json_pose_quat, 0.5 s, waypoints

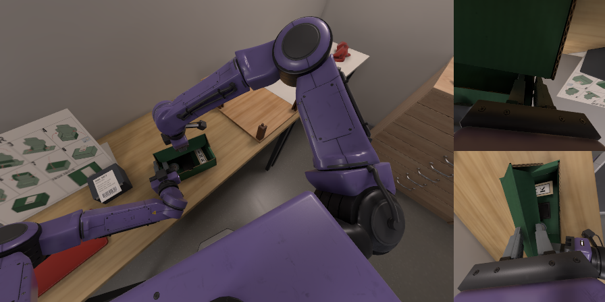R 515 -34 168, 26 0 -97, -97 0 -26, 28. L 516 71 104, 98 3 -20, -3 100 -1, 22. Base. Camera 110 -31 695, 48 -24 -84, -45 -89 0
{"right": {"position": [0.515, -0.034, 0.168], "rotation": [0.093, -0.700, 0.701, -0.094], "gripper": 0.028}, "left": {"position": [0.516, 0.071, 0.104], "rotation": [0.633, -0.015, 0.774, 0.005], "gripper": 0.022}, "base": [0.000, 0.000, 0.000]}

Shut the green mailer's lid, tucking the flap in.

{"right": {"position": [0.516, -0.033, 0.163], "rotation": [0.092, -0.700, 0.702, -0.093], "gripper": 0.026}, "left": {"position": [0.461, 0.085, 0.114], "rotation": [0.486, 0.002, 0.874, -0.001]}}
